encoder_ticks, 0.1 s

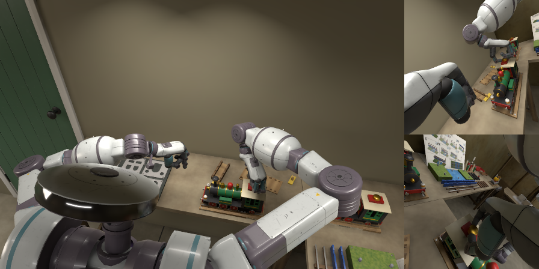R joints 133 53 -113 103 110 -113 -159, 603 -350 159, -1 -1 -100, -88 -47 1, 13, tips 24 34 133, 26 80 135, 9 55 93. L joints 92 46 -63 132 53 -59 41, 605 -33 223, 16 -30 -94, -68 66 -33, 0, tips 30 -55 100, 26 -59 153, 8 -54 93. Torso joints 443. Base. Camera -211 -284 1115, 75 15 -64, 21 -98 1
3560,2647,760,3221,3299,758,237,13,24,34,133,26,80,135,9,55,93,3097,2574,1335,3545,2657,1380,2515,0,30,-55,100,26,-59,153,8,-54,93,443,0,0,2048

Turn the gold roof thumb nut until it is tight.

3560,2647,760,3221,3299,758,237,0,25,40,131,27,75,133,9,54,89,3097,2574,1335,3545,2657,1380,2515,0,30,-55,99,26,-59,154,8,-54,93,443,0,0,2048
